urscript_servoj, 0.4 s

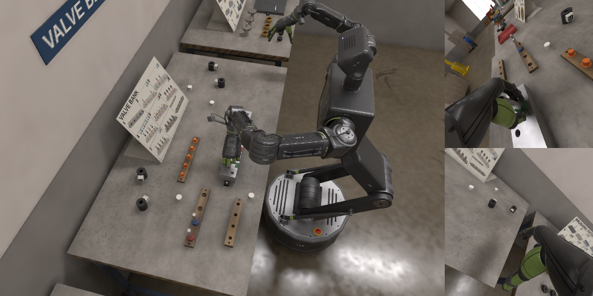R joints 107 105 -77 118 -89 82 -167, 335 -472 218, -1 0 -100, 100 0 -1, 96, tips 15 -12 123, 23 106 124, 6 106 125, -10 40 66, -21 39 60. L joints 109 34 -120 103 88 -102 158, 453 251 66, 0 0 -100, 7 -100 0, 20, tips 16 -30 124, 23 -64 124, 6 -66 125, -10 -40 64, -21 -39 58. Torso joints 351. Base. Camera 281 1034 1212, 15 -59 -80, -97 -24 -1
servoj([1.8670, 1.8353, -1.3442, 2.0547, -1.5463, 1.4391, -2.9164]) # right
rq_move(0) # right
set_thumb([0.015, -0.012, 0.123]) # right
set_index([0.023, 0.106, 0.124]) # right
set_middle([0.006, 0.106, 0.125]) # right
set_ring([-0.010, 0.040, 0.066]) # right
set_little([-0.021, 0.039, 0.060]) # right
servoj([1.8978, 0.5873, -2.1002, 1.7958, 1.5297, -1.7865, 2.7595]) # left
rq_move(202) # left
set_thumb([0.016, -0.030, 0.124]) # left
set_index([0.023, -0.064, 0.124]) # left
set_middle([0.006, -0.066, 0.125]) # left
set_ring([-0.010, -0.040, 0.064]) # left
set_little([-0.021, -0.039, 0.058]) # left
set_torso([0.351])
set_base([0.000, 0.000, 0.0000])

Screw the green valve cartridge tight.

servoj([1.8671, 1.8342, -1.3435, 2.0569, -1.5472, 1.4400, -2.9137]) # right
set_middle([0.005, 0.106, 0.125]) # right
servoj([1.9912, 0.8055, -2.1855, 2.1354, 1.0758, -1.4953, 2.1450]) # left
rq_move(245) # left
set_thumb([0.017, -0.053, 0.116]) # left
set_index([0.022, -0.057, 0.122]) # left
set_middle([0.006, -0.055, 0.121]) # left
set_ring([-0.010, -0.040, 0.060]) # left
set_little([-0.020, -0.040, 0.055]) # left
set_base([0.000, 0.000, 0.0004])
